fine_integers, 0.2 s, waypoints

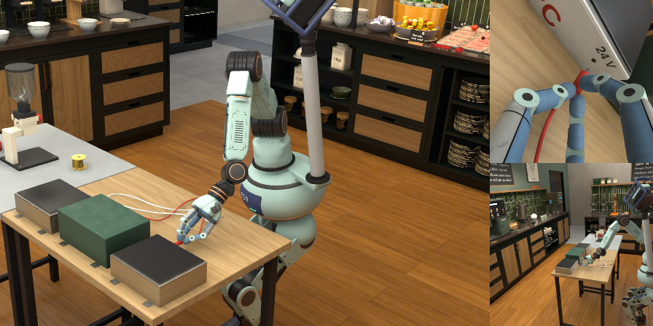R 494 363 842, 75 17 -64, 46 -83 32, 8, tips 0 -3 145, 16 9 147, -7 12 144. Base. Camera 1229 1795 1796, -50 -77 -40, -85 53 4
49372,36252,84233,26264,8849,12827,804,0,-321,14462,1639,948,14703,-690,1207,14357,0,0,0

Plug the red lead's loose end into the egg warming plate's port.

50907,36646,84188,26439,8754,12569,434,0,1029,13670,1632,937,14707,195,-325,13561,53,-29,4
